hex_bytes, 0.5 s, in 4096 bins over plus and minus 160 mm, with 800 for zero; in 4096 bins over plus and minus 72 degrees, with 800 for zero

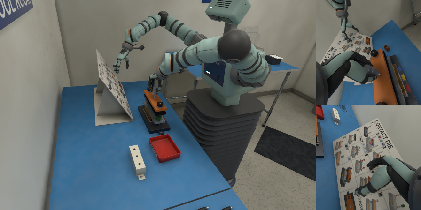R -176 430 1051, -1 100 0, -58 0 -81, 70, tips 12 -2 104, 20 80 105, 6 81 105. L 19 443 836, 0 100 0, 70 0 -71, 17, tips 13 -23 104, 19 -54 105, 5 -53 105. Base. Camera 619, 4 53 85, 100 -7 0

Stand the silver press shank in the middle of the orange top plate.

80080080080080080021E8008008008008008008008008007F97F38D07FA80F800F6A7EF8028028008008008028137F1800800800
